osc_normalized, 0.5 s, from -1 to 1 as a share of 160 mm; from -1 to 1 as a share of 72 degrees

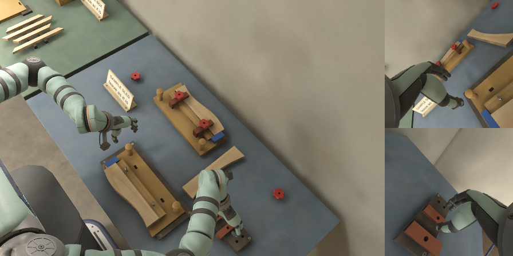R 522 -368 899, 0 0 -100, 1 -100 0, 44, tips 13 11 105, 18 67 105, 3 68 106. L 421 59 989, 0 0 -100, -100 -1 0, 58, tips 13 -4 104, 17 -75 105, 3 -75 105. Base. Camera 165 -526 2066, 36 37 -86, 77 -63 5

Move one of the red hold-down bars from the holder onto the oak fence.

[-0.008, -0.001, -0.120, 0.000, 0.000, 0.000, 0.34, 0.000, 0.060, 0.000, 0.000, -0.057, -0.004, 0.000, -0.063, 0.000, 0.000, 0.000, 0.000, 0.000, 0.000, 0.000, -0.44, 0.000, 0.000, 0.000, 0.000, 0.000, 0.000, 0.000, 0.000, 0.000, 0.000, 0.000, 0.000]
